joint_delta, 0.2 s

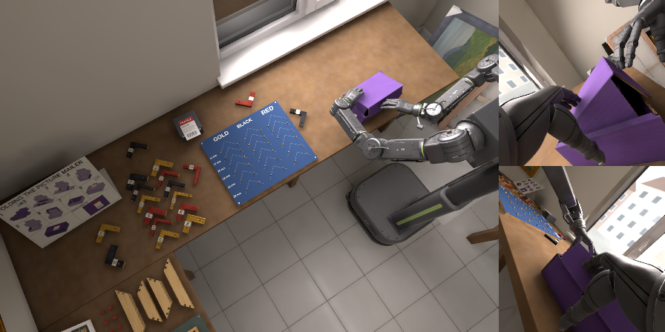R joints 45 30 -111 105 -39 -56 102, 386 26 857, 39 26 -88, 73 49 47, 81, tips 12 -10 103, 18 89 104, 4 90 105, -9 87 103, -24 87 86. L joints 29 23 -32 55 101 -62 -85, 528 121 850, 0 -44 -90, -33 85 -41, 81, tips 13 11 103, 18 -89 104, 4 -90 105, -10 -90 102, -23 -87 86. Torso joints 850. Base. Camera 60 1050 2444, 27 -17 -95, -53 -85 -1

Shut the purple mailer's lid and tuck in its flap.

R502497503490504508503500t500500500i500500500m500501500r498505500l500501500 L500499499497499499497500t501500500i501504501m500500500r500501501l500499500 B500500500
